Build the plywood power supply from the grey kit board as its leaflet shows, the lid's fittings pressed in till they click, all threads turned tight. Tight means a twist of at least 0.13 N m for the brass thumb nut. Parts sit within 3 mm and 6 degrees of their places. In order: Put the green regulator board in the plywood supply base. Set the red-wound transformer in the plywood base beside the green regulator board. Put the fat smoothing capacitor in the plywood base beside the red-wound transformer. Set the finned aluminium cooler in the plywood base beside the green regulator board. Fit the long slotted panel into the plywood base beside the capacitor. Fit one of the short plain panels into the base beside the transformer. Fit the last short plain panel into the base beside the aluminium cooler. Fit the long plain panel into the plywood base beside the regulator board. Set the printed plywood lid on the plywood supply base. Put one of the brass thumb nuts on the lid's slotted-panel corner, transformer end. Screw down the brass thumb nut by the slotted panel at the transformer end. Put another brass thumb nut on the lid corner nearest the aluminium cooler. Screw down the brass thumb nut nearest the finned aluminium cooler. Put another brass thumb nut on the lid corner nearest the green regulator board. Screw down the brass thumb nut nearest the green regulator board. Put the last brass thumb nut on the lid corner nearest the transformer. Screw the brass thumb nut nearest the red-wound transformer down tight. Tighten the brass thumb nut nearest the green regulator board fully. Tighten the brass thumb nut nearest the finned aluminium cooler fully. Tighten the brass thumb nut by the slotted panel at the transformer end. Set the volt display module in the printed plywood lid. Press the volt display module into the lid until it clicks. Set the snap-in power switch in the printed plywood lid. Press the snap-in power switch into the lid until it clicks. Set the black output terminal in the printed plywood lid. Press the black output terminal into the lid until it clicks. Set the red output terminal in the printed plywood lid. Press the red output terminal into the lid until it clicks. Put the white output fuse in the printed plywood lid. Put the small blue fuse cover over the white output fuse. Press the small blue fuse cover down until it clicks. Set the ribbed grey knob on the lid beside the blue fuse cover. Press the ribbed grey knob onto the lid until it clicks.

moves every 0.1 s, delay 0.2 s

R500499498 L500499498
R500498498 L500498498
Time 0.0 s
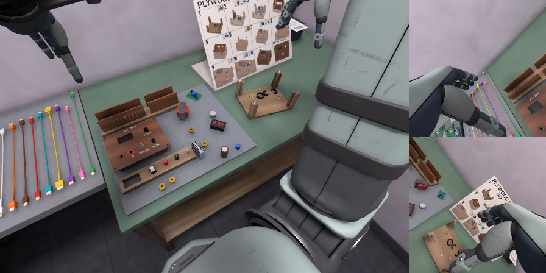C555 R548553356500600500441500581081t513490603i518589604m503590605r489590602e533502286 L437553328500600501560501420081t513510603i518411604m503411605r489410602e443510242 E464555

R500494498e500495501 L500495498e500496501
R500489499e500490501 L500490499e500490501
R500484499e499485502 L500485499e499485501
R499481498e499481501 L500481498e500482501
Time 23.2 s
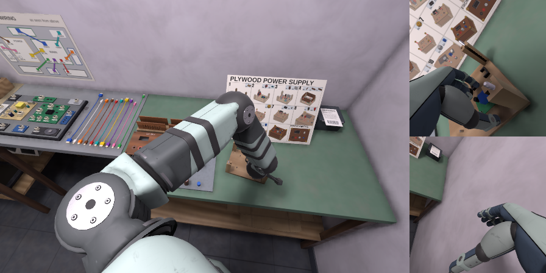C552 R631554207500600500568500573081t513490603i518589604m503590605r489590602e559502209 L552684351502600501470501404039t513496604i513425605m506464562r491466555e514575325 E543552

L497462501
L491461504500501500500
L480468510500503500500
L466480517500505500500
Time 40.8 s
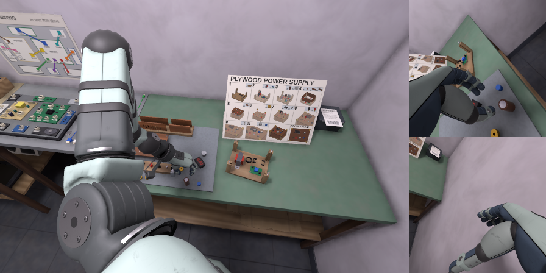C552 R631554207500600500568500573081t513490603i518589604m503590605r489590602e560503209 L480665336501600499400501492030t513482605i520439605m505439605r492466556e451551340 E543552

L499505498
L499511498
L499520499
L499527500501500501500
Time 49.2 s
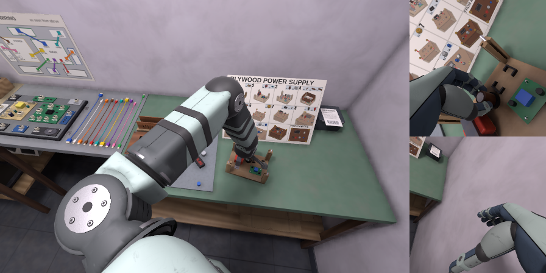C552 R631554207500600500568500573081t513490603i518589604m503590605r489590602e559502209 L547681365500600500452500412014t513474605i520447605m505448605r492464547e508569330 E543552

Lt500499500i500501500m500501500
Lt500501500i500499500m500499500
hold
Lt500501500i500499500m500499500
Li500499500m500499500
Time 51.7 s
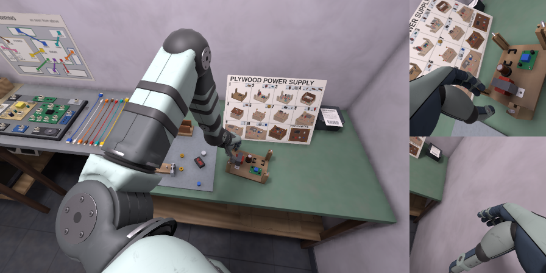C552 R631553207500600500568500573081t513490603i518589604m503590605r489590602e559502209 L522664361500600500428500431028t512481605i520441605m505440605r492466555e490548335 E543552

L441500489500523499500
L443500489500523500500
L444500489500522500500
L444500489500521500500
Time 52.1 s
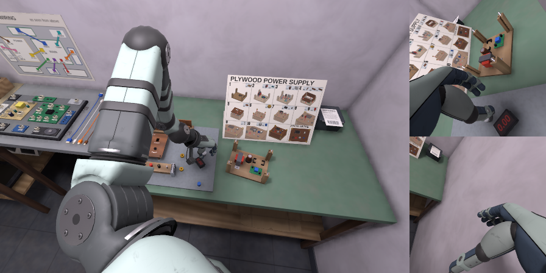C552 R631553207500600500568500573081t513490603i518589604m503590605r489590602e560502209 L498664355500600500409500458028t512481605i520441605m505440605r492466555e470549340 E543552

L445500490500521500500
L447500491500520500500
L457500491500516500500
L473500494500510500500
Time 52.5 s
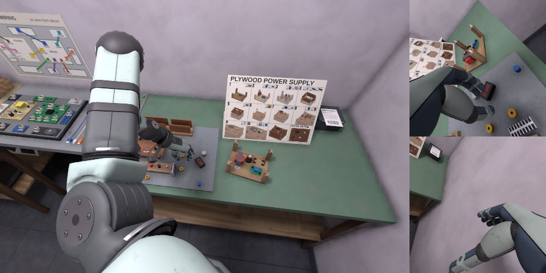C552 R631553207500600500568500573081t513490603i518589604m503590605r489590602e560502209 L474664351500600500401500487028t512481605i520441605m505440605r492466555e457552341 E543552

L489500497500505500500
hold
hold
hold
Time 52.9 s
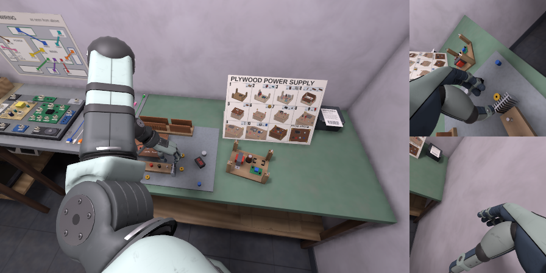C552 R631553207500600500568500573081t513490603i518589604m503590605r489590602e560503209 L465664349500600500400500501028t512481605i520441605m505440605r492466555e452555341 E543552

hold
hold
hold
L501499498
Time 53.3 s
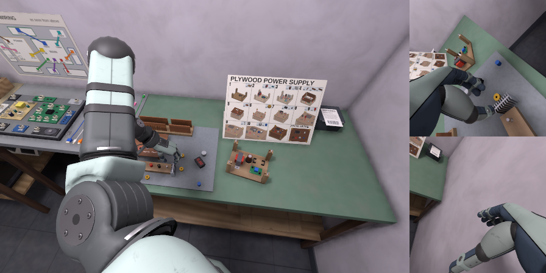C552 R631553207500600500568500573081t513490603i518589604m503590605r489590602e560503209 L464664349500600500400500501028t512481605i520441605m505440605r492466555e451555341 E543552

hold
hold
hold
L500503499t500499500i500501500m500501500
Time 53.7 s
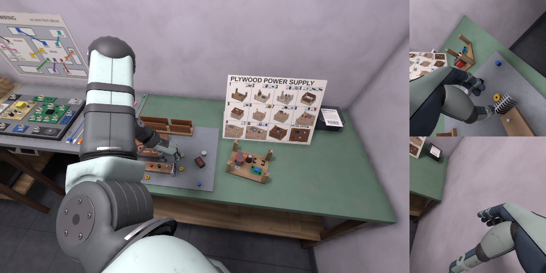C552 R631553207500600500568500573081t513490603i518589604m503590605r489590602e560503209 L465664349500600500400500501028t512481605i520441605m505440605r492466555e452554341 E543552

L500509499
L500519499
L500527499
L500529499
L500526499
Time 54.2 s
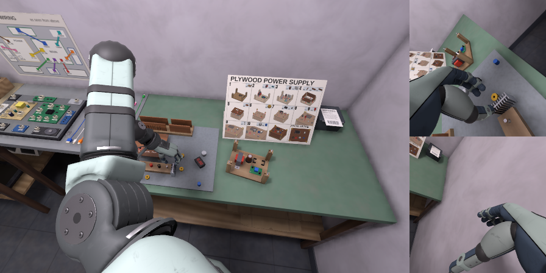C552 R631553207500600500568500573081t513490603i518589604m503590605r489590602e560503209 L465669349500600500400500501026t512480605i520442605m505441605r492466555e451558342 E543552

L500518499
L500510498
hold
L500500499
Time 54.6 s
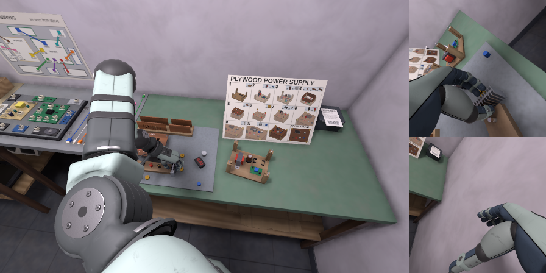C552 R631553207500600500568500573081t513490603i518589604m503590605r489590602e560502209 L465680349500600500400500501026t512480605i520442605m505441605r492466555e448568342 E543552

hold
hold
Lt500497500i500502500m500502500
Lt500494500i500505500m500505500
Li500505500m500505500
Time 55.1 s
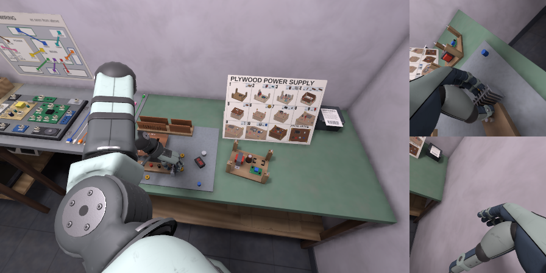C552 R631553207500600500568500573081t513490603i518589604m503590605r489590602e560503209 L465681349500600500400500501026t512480605i520442605m505441605r492466555e448569343 E543552

Lt500495500i500505500m500505500
Lt500495500i500505500m500505500
Lt500495500i500505500m500505500
Lt500498499i500501499m500501499
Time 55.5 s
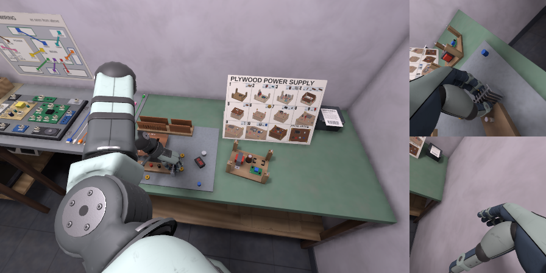C552 R631553207500600500568500573081t513490603i518589604m503590605r489590602e560503209 L465681349500600500400500501015t513474605i520447605m505447606r492466555e448569343 E543552

Lt501491497i499503499m500503498r500500499
Lt502485495i499506498m500506497r500500497
Lt502481493i499509497m500508496
Lt501483494
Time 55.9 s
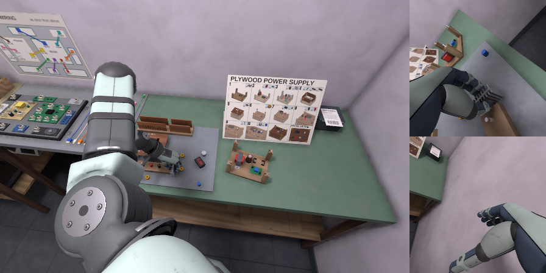C552 R631553207500600500568500573081t513490603i518589604m503590605r489590602e560503209 L465681349500600500400500501012t513473605i520448605m505448605r492466555e448569343 E543552

L500498499m499509496r500500498
L500495499i498509497r500500498
L500487499t502483494r500500498
L500478498
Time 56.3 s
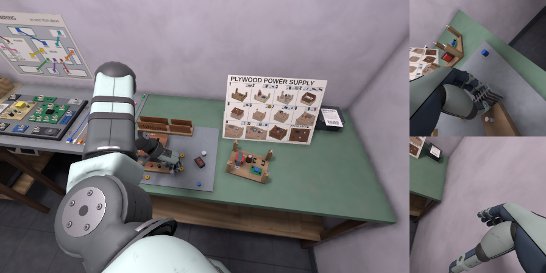C552 R631553207500600500568500573081t513490603i518589604m503590605r489590602e560503209 L465680349500600500400500501011t512472604i521449605m505448605r492466552e448569343 E543552

L500466498m500508497r500500498
L502458499500499500500
L512459501500495500500
L525466502500490500500r500499498
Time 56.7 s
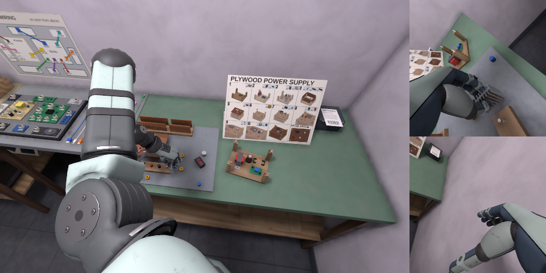C552 R631553207500600500568500573081t513490603i518589604m503590605r489590602e560503209 L465670349500600500400500501011t512472604i520449605m505449605r492466550e450561342 E543552

L541480504500484500500
L554492506500480500500
L558498507500478501500
L557499507500478501500r500499499
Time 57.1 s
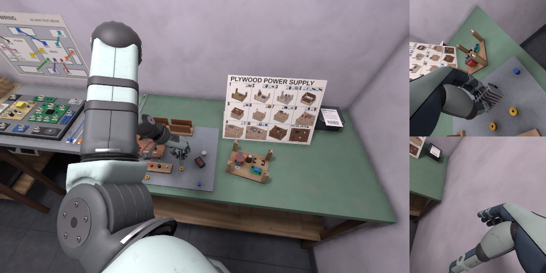C552 R631553207500600500568500573081t513490603i518589604m503590605r489590602e560503209 L478658351500600500402500483011t512472604i520449605m505448605r492465548e458547340 E543552

L559499507500478500500
L561499507500477500500
L561499507500476500500e550495486
L561499507501476500500
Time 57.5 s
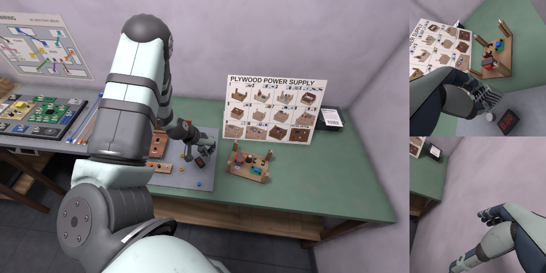C552 R631553207500600500568500573081t513490603i518589604m503590605r489590602e560503209 L503658355499600499412499452011t512472604i520449605m505448605r492464547e473544338 E543552

L561499507501476500500
L562499508500475500500
L562499509500474500500
L559499508500475500500
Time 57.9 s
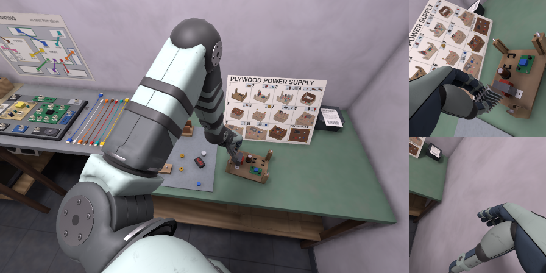C552 R631554207500600500568500573081t513490603i518589604m503590605r489590602e559502209 L529658359499600499433499426011t512472604i520449605m505448605r492464547e495542330 E543552

L551501507500479500500
L540502506500483500500
L525502504500489500500
L511502502501494500500
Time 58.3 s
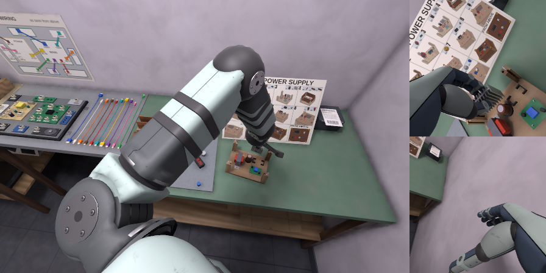C552 R631554207500600500568500573081t513490603i518589604m503590605r489590602e559502209 L553659363499600498461498408011t512472604i520449605m505448605r492464547e512549321 E543552

hold
hold
hold
hold
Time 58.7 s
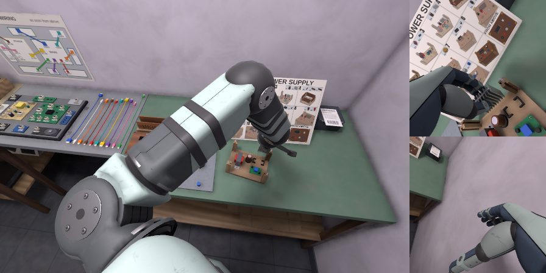C552 R630554207500600500568500573081t513490603i518589604m503590605r489590602e559502209 L558659363499600499468499405011t512472604i520449605m505448605r492464547e517554318 E543552

hold
hold
L498499501
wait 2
L498499500
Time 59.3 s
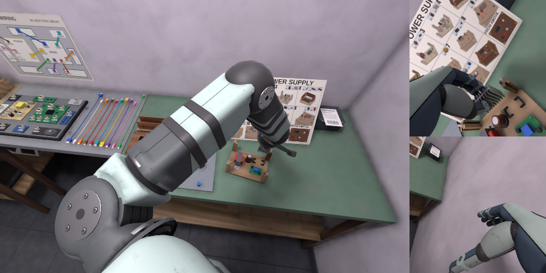C552 R631554207500600500568500573081t513490603i518589604m503590605r489590602e559502209 L558659364499600499468499405011t512472604i520449605m505448605r492464547e517554318 E543552

hold
hold
L499502499500500499500
L499507498501500498500
L498516497501500497500
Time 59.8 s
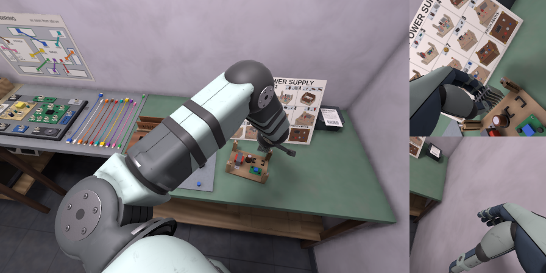C552 R631554207500600500568500573081t513490603i518589604m503590605r489590602e559502209 L558659364499600499468499405011t512472604i520449605m505448605r492464547e517553319 E543552

L498525497501500498500
L498532499
L499532499
L499525499
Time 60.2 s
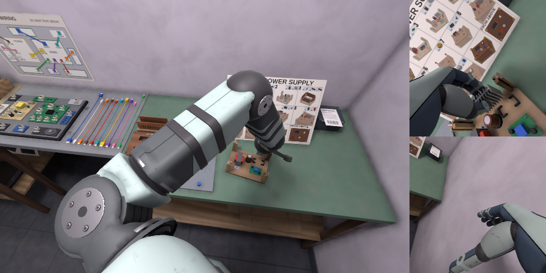C552 R631554207500600500568500573081t513490603i518589604m503590605r489590602e559502209 L558668363502600500468501405011t512472604i520449605m505448605r492464547e518559319 E543552

L499515500
L498506500
L498501499
hold
